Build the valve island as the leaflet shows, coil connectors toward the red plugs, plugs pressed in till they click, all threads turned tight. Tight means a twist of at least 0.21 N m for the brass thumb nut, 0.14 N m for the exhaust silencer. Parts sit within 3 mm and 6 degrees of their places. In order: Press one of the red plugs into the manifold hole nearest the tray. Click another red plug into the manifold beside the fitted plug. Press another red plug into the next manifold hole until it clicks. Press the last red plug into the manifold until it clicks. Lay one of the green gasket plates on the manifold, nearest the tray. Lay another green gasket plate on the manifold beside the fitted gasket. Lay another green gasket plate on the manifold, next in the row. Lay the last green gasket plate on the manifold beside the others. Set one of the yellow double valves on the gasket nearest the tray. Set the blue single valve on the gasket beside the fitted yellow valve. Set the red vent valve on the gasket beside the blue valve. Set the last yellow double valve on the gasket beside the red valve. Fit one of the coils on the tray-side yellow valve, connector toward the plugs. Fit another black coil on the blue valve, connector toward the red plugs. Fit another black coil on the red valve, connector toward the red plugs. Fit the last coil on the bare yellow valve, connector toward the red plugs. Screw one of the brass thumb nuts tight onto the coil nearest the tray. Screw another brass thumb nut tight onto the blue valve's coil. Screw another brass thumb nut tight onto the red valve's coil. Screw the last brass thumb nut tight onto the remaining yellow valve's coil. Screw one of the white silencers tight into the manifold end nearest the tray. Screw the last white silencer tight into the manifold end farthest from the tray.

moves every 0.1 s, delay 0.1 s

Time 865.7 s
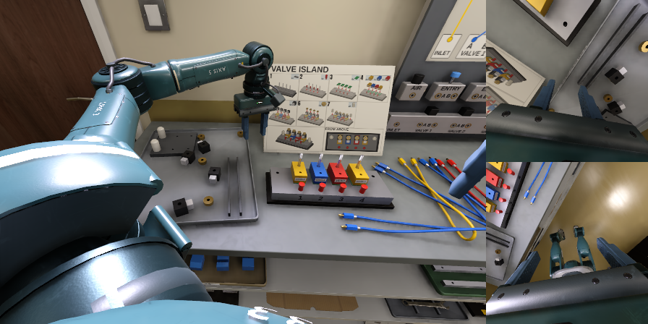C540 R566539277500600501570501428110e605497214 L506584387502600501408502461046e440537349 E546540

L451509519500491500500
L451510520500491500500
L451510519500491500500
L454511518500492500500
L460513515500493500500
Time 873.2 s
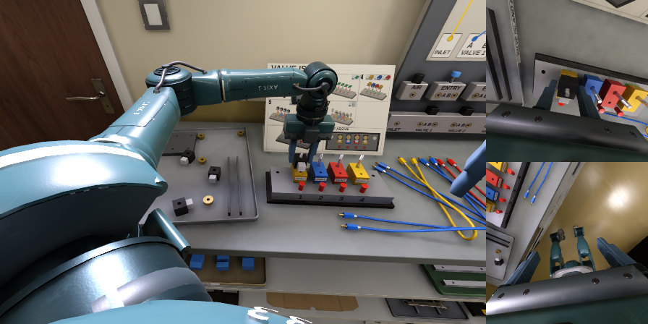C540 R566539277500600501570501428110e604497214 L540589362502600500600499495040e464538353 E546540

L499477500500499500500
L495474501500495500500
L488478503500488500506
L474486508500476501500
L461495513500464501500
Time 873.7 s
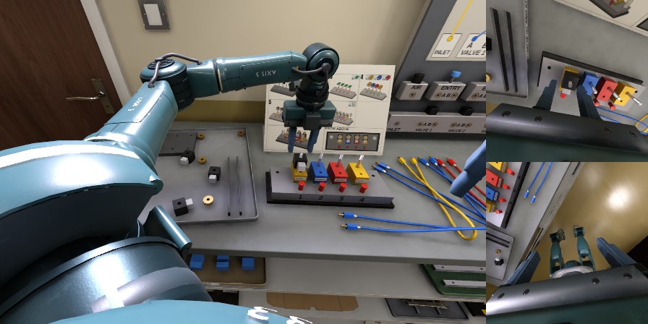C540 R566539277500600501570501428110e604497214 L537579363502600501600498503042e462535352 E546540

L453503515500456500500
L450508515500453500500
L449510515500452500500e455503489
L449510516500452500500e458502487
L449510516500452500500e460504485
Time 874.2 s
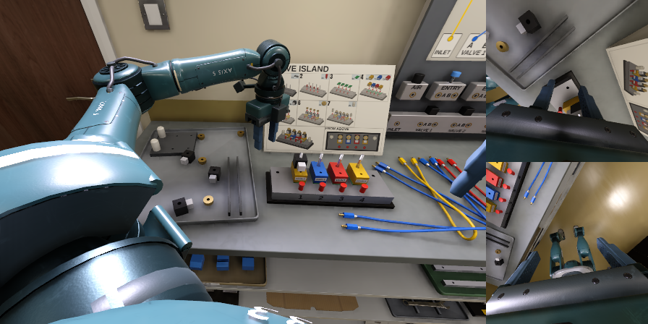C540 R566539277500600501570501428110e605497214 L513581370501600501567498574046e440536349 E546540

L449511516500452500500
L450511515500452500500
L449511515499452501500
L450510516500452501500
L450510516500452500500
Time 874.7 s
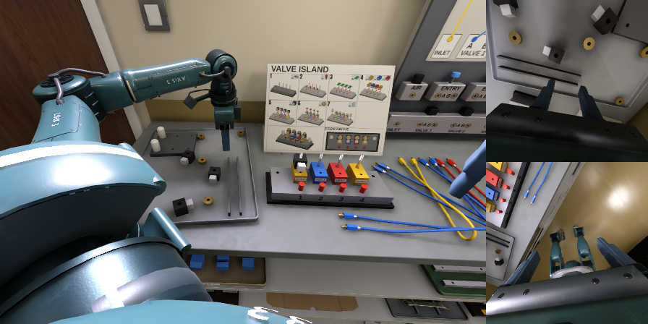C540 R566539277500600501570501428110e605498214 L485587379502600500482500598046e420539340 E546540

L450510515500453500500
L452512514500456501500
L459513513500461501500
L467514510500468500500
L480515506501481500500
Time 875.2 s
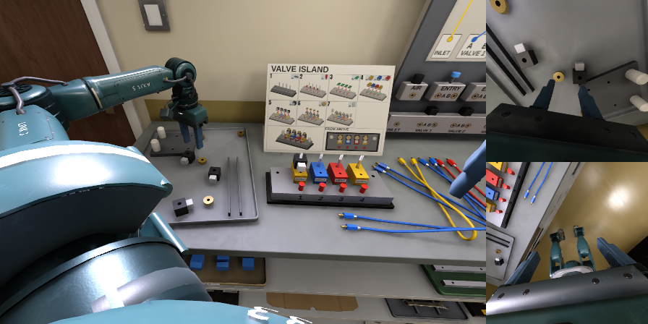C540 R566539277500600501570501428110e605498214 L459594387501600500414501552046e409539330 E546540

L492515503501493501500
L498509501500498501500
L500503500
hold
hold
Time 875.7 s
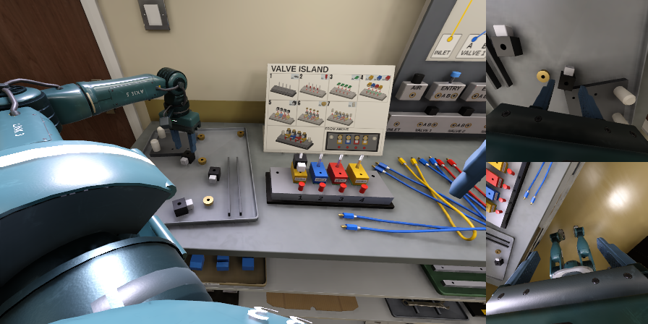C540 R566539277500600501570501428110e605497214 L453599389501600501406501535046e407539329 E546540

L501508500500501499500
L501516499
L501518500
L500515500
L500508500
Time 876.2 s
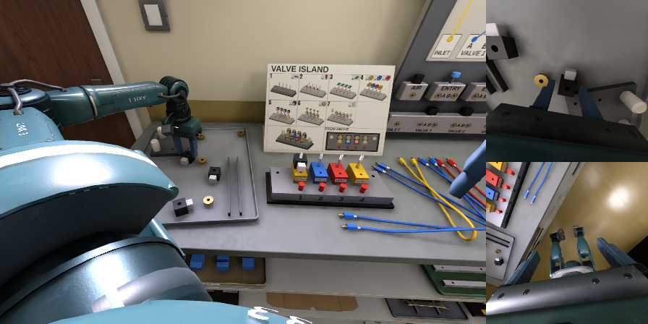C540 R566539277500600501570501428110e605497214 L454605389502600501407501536046e408539329 E546540

hold
L500500500
L500500500501500500460
L500500500501500500460
L500500500500500500460
L500500500500500500465
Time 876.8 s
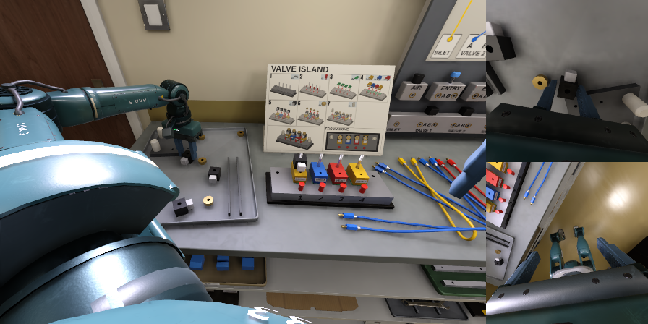C540 R566539277500600501570501428110e605497214 L454607389502600502407501536035e407540329 E546540

hold
hold
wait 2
L500489500e499503499
L503478499
L514472496500499500500
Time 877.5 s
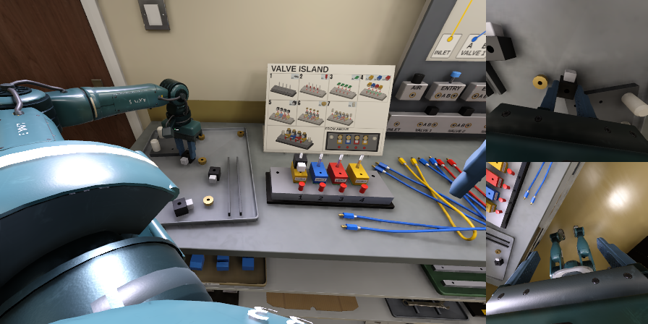C540 R566538277500600501570501428110e604497214 L454605389502600502407501536031e407539329 E546540

L526471493499498500500
L538475489499497500500
L546480487500496500500
L549483486500496500500e522498518
L550484486500496500500e525495520
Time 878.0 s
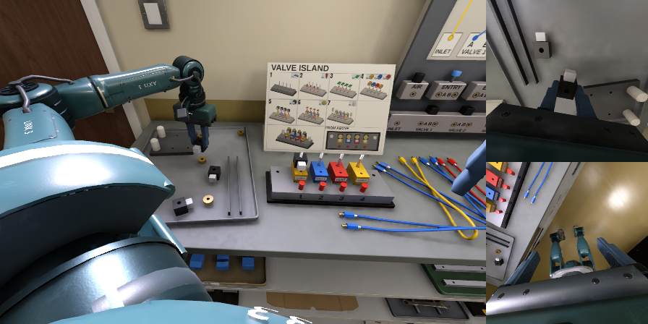C540 R566538277500600501570501428110e604497214 L469590384502600501405501532031e412539334 E546540

Re500497500 L551485486500495500500e528494520
L551486486500495500500e532495519
L550485486500496500500e534496519
L550485486500496500500e536493517
L551485486500495499500
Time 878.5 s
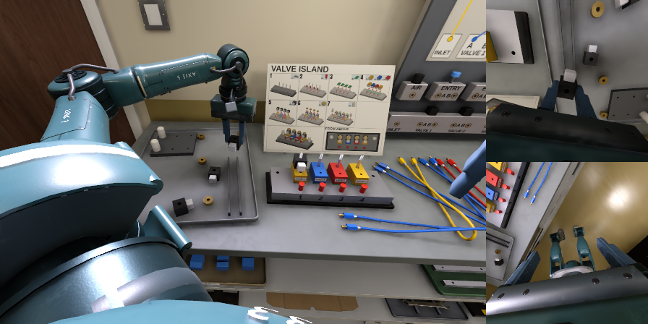C540 R566539277500600501570501428110e604497214 L497583376501600501403501524031e428538344 E546540

L551485486500495499500
L550485485500496500500
L550486485500496500500
L550486486500496500500
L550485486500496499500
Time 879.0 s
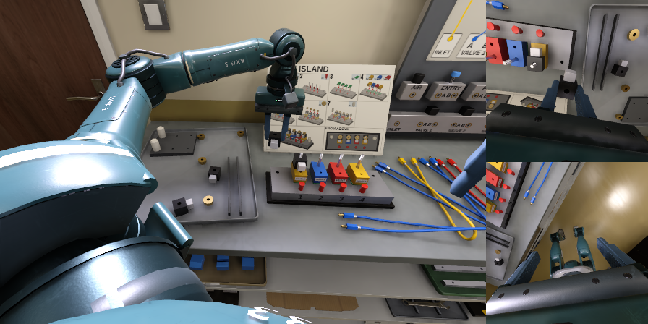C540 R566539277500600501570501428110e604497214 L524574368501600501401501515031e451533351 E546540

L549487486500496499500
L546490487500496500500
L537497490500496500500
L527505492
L514513496500499499500
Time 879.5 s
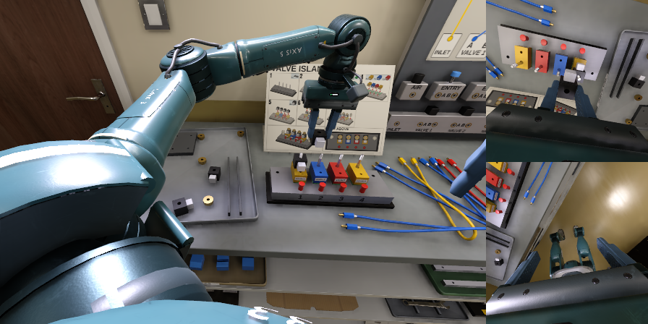C540 R566539277500600501570501428110e604497214 L549569361501600501400501507031e475530351 E546540

L505516499
L501511500
hold
hold
L499503502500499500500
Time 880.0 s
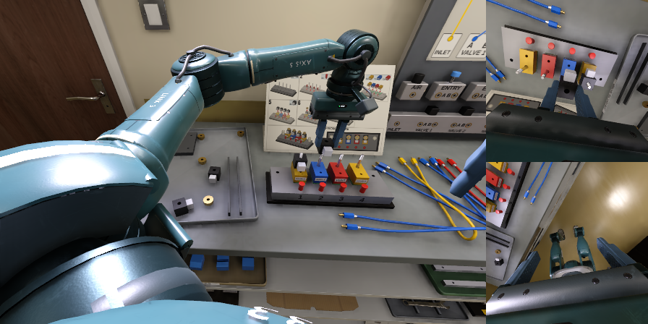C540 R566539277500600501570501428110e604497214 L553574360502600501400502506031e478532351 E546540

L499508504500499501500
L500511503
L500510500
L500506500
hold
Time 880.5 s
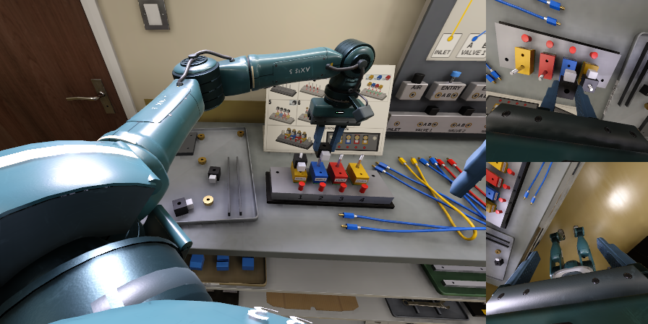C540 R566539277500600501570501428110e604497214 L553579361501600501400501505031e479534351 E546540

hold
hold
L500506499
L500513500
L500517500e497504500
L500517500
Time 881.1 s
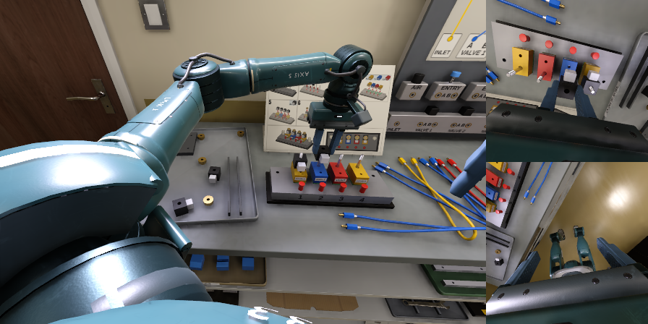C540 R566539277500600501570501428110e604497214 L553582361501600501400501505031e478535351 E546540

L500513500
L500510500
L500506500
L500502500500500500510
L500500500500500500509
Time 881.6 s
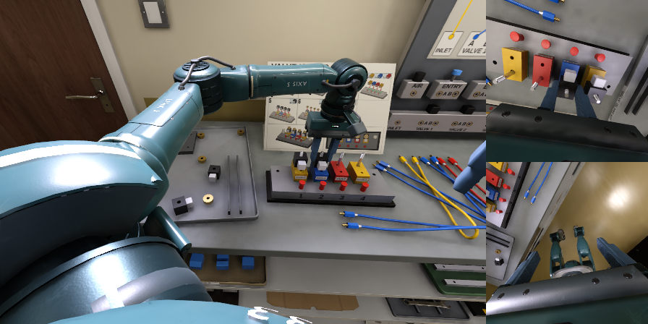C540 R566537277500600501570501428110e604497214 L553587361501600501400501505031e478536351 E546540

hold
hold
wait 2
L500489500
L499477500
L497472499
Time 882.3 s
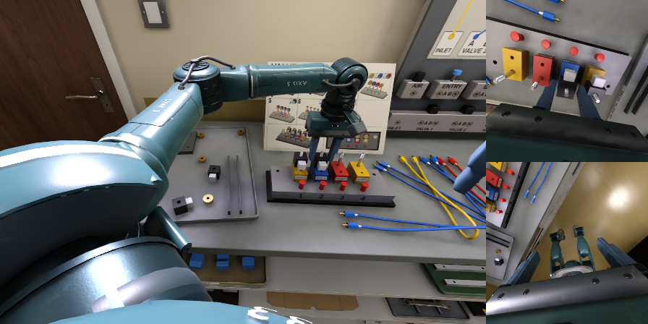C540 R566537277500600501570501428110e604497214 L553585361501600501400501505040e478535351 E546540

L493474498500502500506
L481481495500507500500
L468489492500511500500
L457499489500514500500
L452506487500517500500
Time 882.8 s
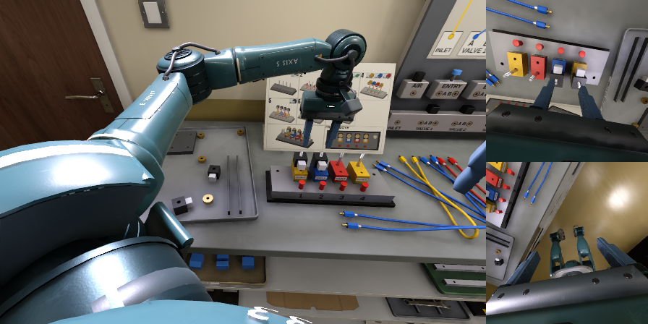C540 R566537277500600501570501428110e604497214 L545574359501600501401501515046e470531352 E546540

L450510486500518501500
L450511486499517501500
L449512486499517500500
L449512487499518500500
L449511487500518501500
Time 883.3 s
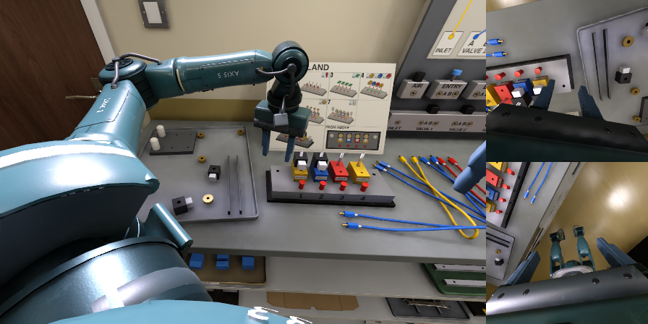C540 R566537277500600501570501428110e604497214 L518579352502600501411501545046e443535350 E546540

L449512486500517501500
L449512486499517501500
L450511487499517501500
L450511487500517500500
L450511487500518500500
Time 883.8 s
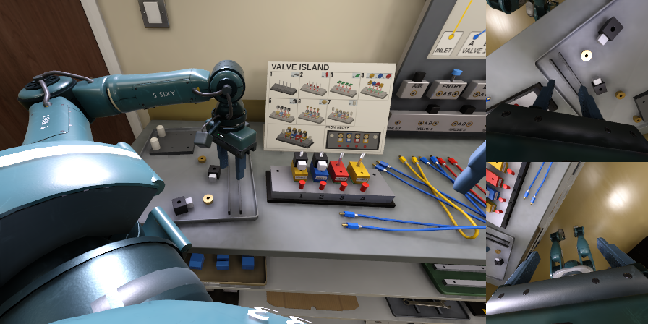C540 R566537277500600501570501428110e604497214 L491585345501600501430500572046e415539336 E546540

Re500500500 L450511486499517501500e459507453
L453512487499516501500
L460514489500514500500
L467515491500512501500
L480515495500507501500
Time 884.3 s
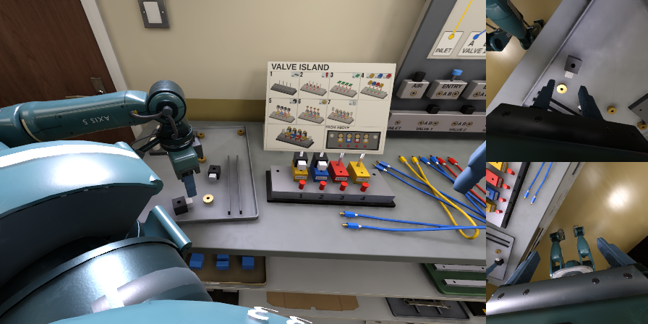C540 R566537277500600501570501428110e604497214 L465592338502600501455500589046e394541310 E546540

L492514498
L498509500
L500503500500500500500
L500500500
hold
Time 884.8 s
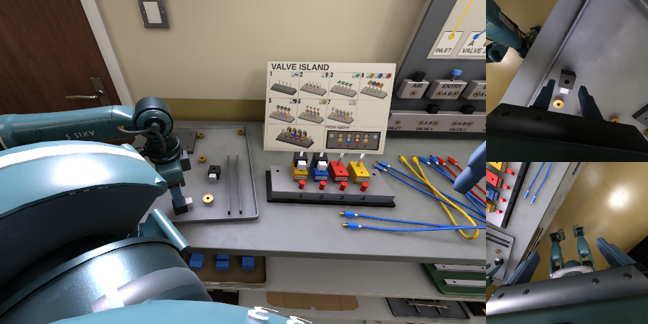C540 R566537277500600501570501428110e604497214 L460598337501600501461499592046e391541304 E546540

L500501500
L500508500
L500516500499501500500e500501501
L500517500e502502502
L500514500500500500500
L500508500
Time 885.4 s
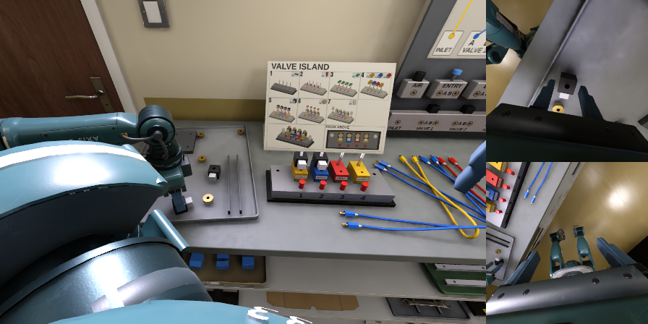C540 R566537277500600501570501428110e604497214 L460603337501600500462500592046e391541304 E546540

L500503500
hold
L500500500500500500460
L500500500500500500460
L500500500500500500460
L500500500500500500463
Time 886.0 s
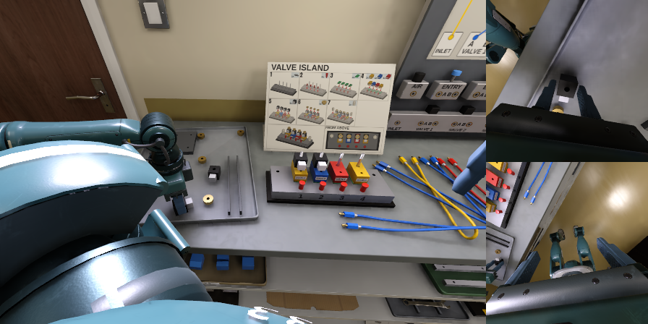C540 R566538277500600501570501428110e604497214 L460606337501600501461500592037e391541305 E546540

hold
hold
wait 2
L501489500
L504478501500502500500
L514472503500508500500
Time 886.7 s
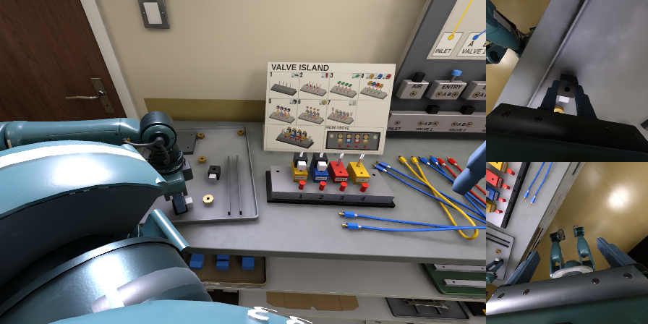C540 R566538277500600501570501428110e604497214 L460604337501600501461500592031e391541304 E546540

L527471506500514500500
L539475509500521500500
L547480511500525500500
L550483512500527500500
L551484512500528500500
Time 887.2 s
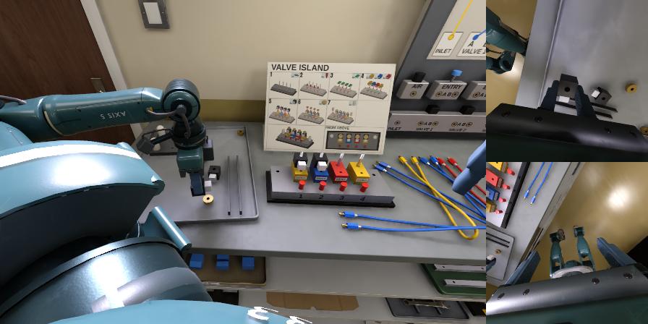C540 R566538277500600501570501428110e604497214 L476590340501600501491500600031e402540323 E546540

L551485511500528500500
L551485511500527499500
L551485512500527499500
L551485512500528500500e551489524
L551485511500528500500
